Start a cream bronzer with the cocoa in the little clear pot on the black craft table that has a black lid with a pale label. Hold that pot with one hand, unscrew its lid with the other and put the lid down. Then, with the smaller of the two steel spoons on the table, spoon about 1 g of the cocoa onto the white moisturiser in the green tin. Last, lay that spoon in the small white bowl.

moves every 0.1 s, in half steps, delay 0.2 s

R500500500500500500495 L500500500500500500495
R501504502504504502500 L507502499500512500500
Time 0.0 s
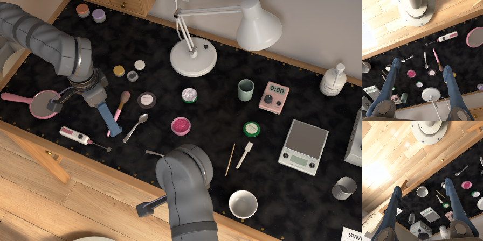C563 R492727307500600500440500580124e497667224 L432729373500600500440500580124e362676416

R504508507508512503491 L517508495500532500489
R508516512515522508500 L530514492500558500500
R510522515521530511494 L543518489500582500494
R513528518526538514500 L555522486500602500500e555552481
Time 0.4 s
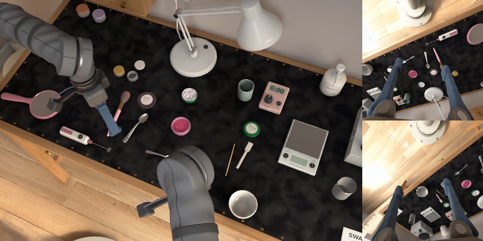C563 R492728307499600503443497582115e497668223 L434730372500600500447500585113e363676416

R516532521530544519495 L562526485500618500495e564562476
R517536525534550523500 L568528483500626500500e569570469
R518538527536554529496 L570530483502632499495e569574463
R521540530536556535500 L572530482502632499500e569574458
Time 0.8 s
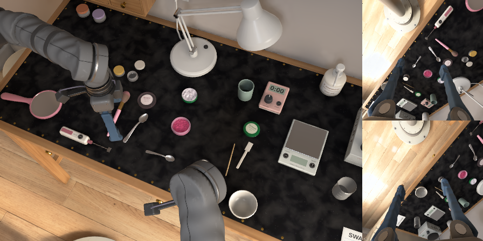C563 R494732310493598516461483590105e497673217 L442733371500600500498500600103e370683413

R522542531537558539495 L572530482502628499494e568572453
R523544533537560545500 L572530482502624499500
R523546533538560549496 L573530481500618500495e563552450
R525546534538560555500 L575530479500616500500e561546449
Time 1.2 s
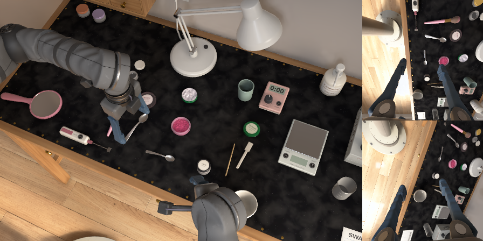C563 R497738315484591537493461592096e496683209 L453738368500600500562500579092e381694407

R525546534537558560495 L576530481502614499495e561534449
R525546534536554565500 L578528479500614497500e560530447
R526546533533552567495 L578530479500614497494e559526446
R525546531531546569500 L578530479500614497500e556528443
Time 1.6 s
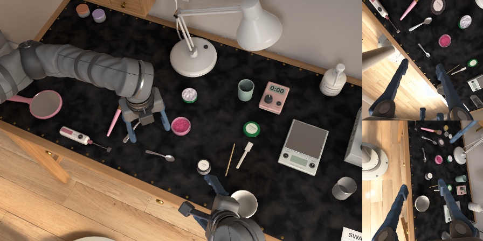C563 R500745320474576560534449579087e493694202 L464742365499600500596501528082e391701399

R525544531530542570496 L576532481500614497497e555526441
R524540530527538570500 L572536482500616497500e551536434
R522538528525532568495 L568540483500618497500e548534434
R522536526523528565500e464594532 L566546484500622497500e544538429
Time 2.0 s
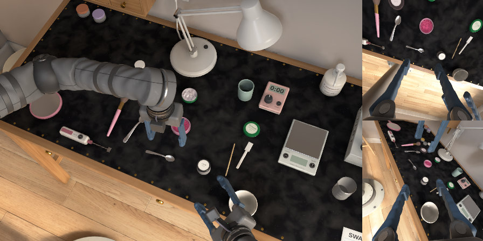C563 R504752326466551579571459557079e488708200 L477748361499600499592500462073e402706388

R520534525520522562496e456600541 L566554484502628499496e542542423
R517532522518518556500e454598548 L566562484502634496500e541544416
R514528519517514552495e457584551 L565568483502638496500
R512524514514510543500e462570547 L561568484502634496500
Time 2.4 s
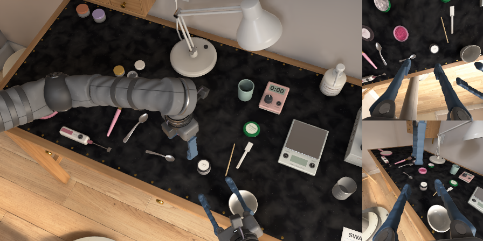C563 R508757330463530588588481543070e483722206 L488755359499600499549500413069e409712376

R511520512510508536500e467556545 L556566485502626499495
R507514508507504526500e475540535 L548558487503608497500
L540548491500590497500
L527534495502564496500
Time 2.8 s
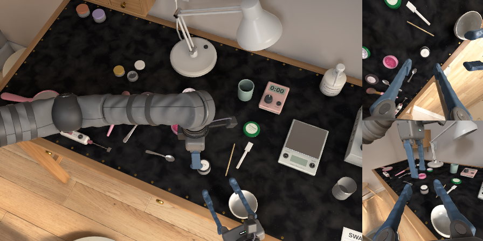C563 R509760331462517591592496539065e479730212 L495764357499600499491499400064e414715367

L517520498
hold
hold
hold
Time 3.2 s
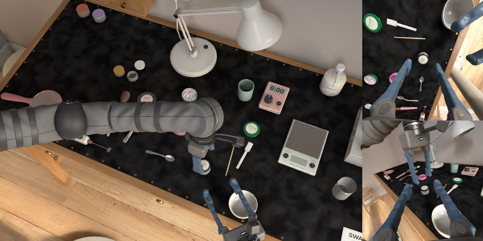C563 R510761332462514591592500538065e477733215 L499769356500600500458500409064e417714362

hold
hold
L500520500500508500500
L499542498500514500500
L497556497500516500500
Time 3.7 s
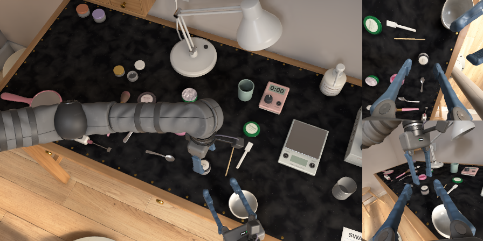C563 R509761332462514591592500538065e477733214 L500770356500600500457500410064e417714361

L499558496500512500500
L500548497
L500538500
L500530500
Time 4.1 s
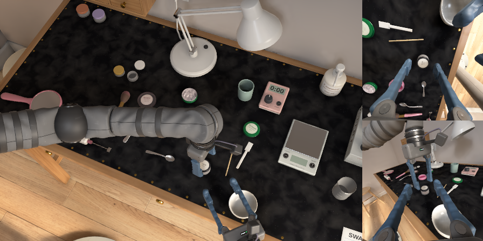C563 R509761332462514591592500538065e477733214 L499777355500600500451500413064e416717360

L500524500
L500520500
L500514500
hold
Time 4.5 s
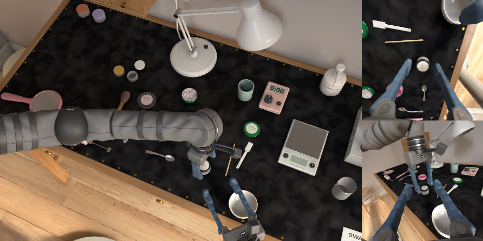C563 R509761332462514591592500538065e477733214 L500783355500600500450500413064e416718359

L500504500
hold
L500500500500500500468
hold
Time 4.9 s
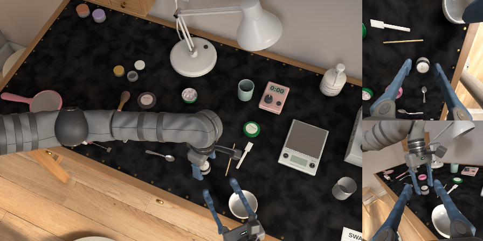C563 R510761332462514591592500538065e477733214 L499784355500600500450500413064e416718359

hold
hold
hold
hold
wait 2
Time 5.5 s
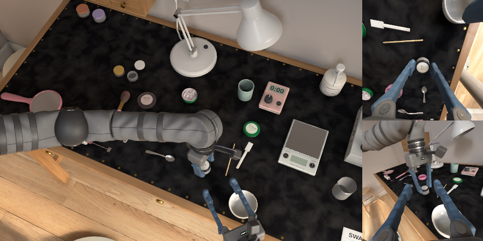C563 R509761332462514591592500538065e477733214 L499784355500600500450500413041e416718359

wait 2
L500482500500506500500
L500462500500512500500
L500434500500520500500
L500416500500526500500
L500404500498528501500
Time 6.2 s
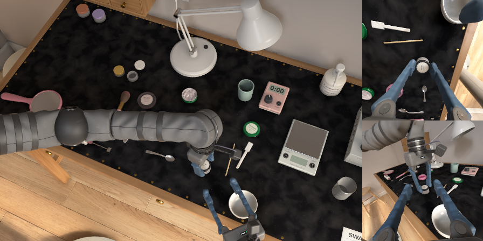C563 R510761332462514591592500538065e477733214 L500782355500600500448500415041e416718359

L500402500498528501500
L498410501500526503500
L498426501501522502500
L500452500
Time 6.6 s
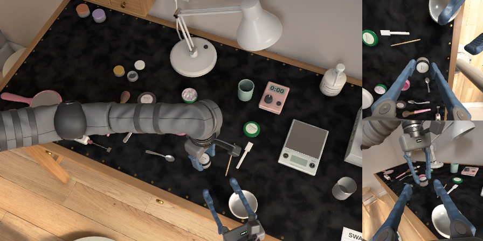C563 R509761332462514591592500538065e477733214 L500768355501600500437500422041e417714362

L500474500500508500500
hold
hold
hold
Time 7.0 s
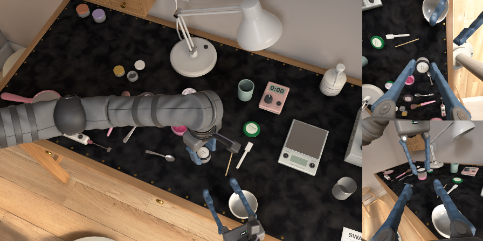C563 R509761332462514591592500538065e477733214 L499759355500600500430500429041e418711363

hold
R490504522e490516519
R479506548e479530540
R464510577e465544566
R460512594e462544578
